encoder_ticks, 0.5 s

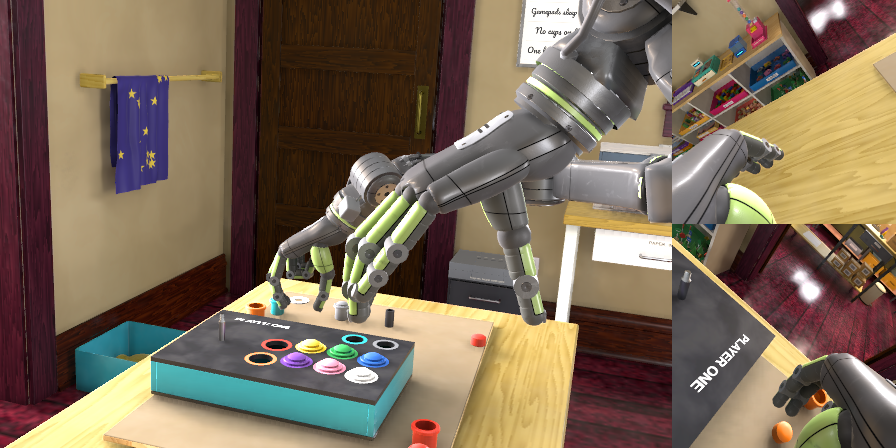R joints 79 58 -80 89 59 -63 46, 590 -343 77, 0 1 -100, 99 -15 0, 38, tips 15 20 124, 24 73 125, 6 73 125, -10 41 66, -21 39 59. L joints 101 65 -63 121 82 -98 52, 423 266 293, 0 0 -100, -100 0 0, 96, tips 15 12 123, 21 -106 124, 4 -106 125, -13 -107 122, -28 -104 102. Torso joints 367. Base. Camera 469 773 461, 6 -97 -23, -100 -8 5
2942,2708,1142,3065,2721,1336,2567,38,15,20,124,24,73,125,6,73,125,-10,41,66,-21,39,59,3199,2790,1327,3420,2985,935,2644,96,15,12,123,21,-106,124,4,-106,125,-13,-107,122,-28,-104,102,367,0,0,2048

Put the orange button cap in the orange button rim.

2925,2699,1120,2968,2737,1406,2518,38,15,21,124,24,73,125,6,73,125,-10,41,66,-22,39,59,3198,2791,1327,3421,2985,936,2645,96,15,12,123,21,-106,124,4,-106,125,-13,-107,122,-28,-104,102,368,0,0,2048
